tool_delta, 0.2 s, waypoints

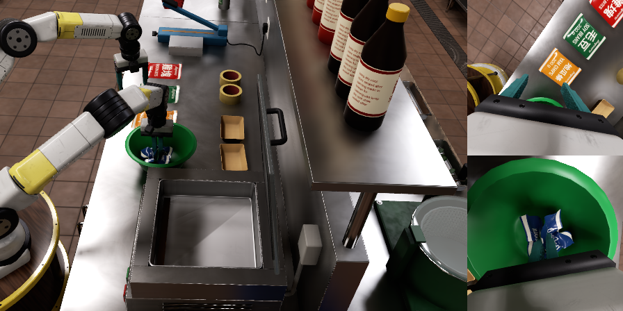R -188 1173 1293, 0 100 0, -100 0 -3, 7. L -296 1001 1472, -3 98 18, 90 -5 43, 81. Camera 1224, 5 67 74, 100 -8 0

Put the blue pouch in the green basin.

R501500506501500500540 L501518531497501518500
